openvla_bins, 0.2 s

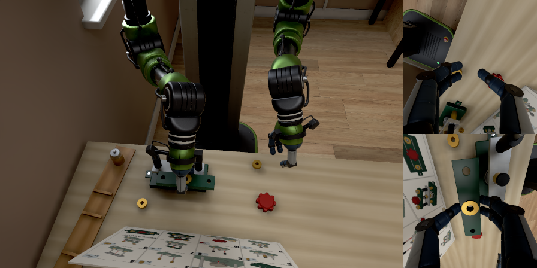R -41 117 742, 2 60 80, 11 -80 60, 30, tips 0 -23 145, 12 24 146, -12 24 146. L 227 64 823, 2 59 80, 28 77 -58, 28, tips 0 23 145, 12 -22 146, -12 -22 147. Base. Camera 1542, -2 -59 -80

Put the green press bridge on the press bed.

120 91 126 129 128 128 31 128 128 128 128 128 128 128 128 128 128 128 128 128 128 128 56 128 128 128 128 128 128 128 128 128 128 128 128
